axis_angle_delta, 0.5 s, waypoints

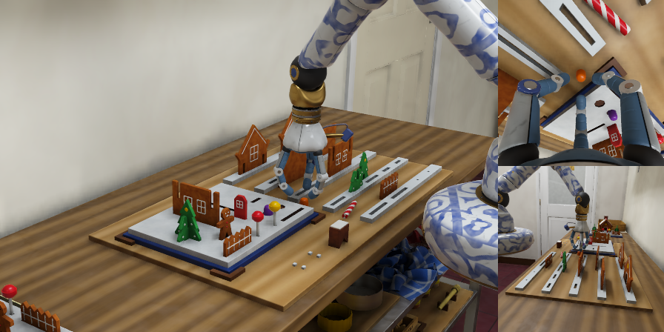R 472 -128 836, 0 1 -100, 16 99 1, 40, tips 0 -28 147, 24 14 147, -24 14 147. Camera 314 1274 1397, 18 -92 -34, -98 -20 1

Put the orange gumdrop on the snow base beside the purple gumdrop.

position: -0.3 -0.2 -0.9; rotation: -0.71 0.36 0.61 0.5; gripper: 3.2; thumb: 0.0 0.4 0.0; index: -0.4 -0.2 0.0; middle: 0.3 -0.2 -0.1
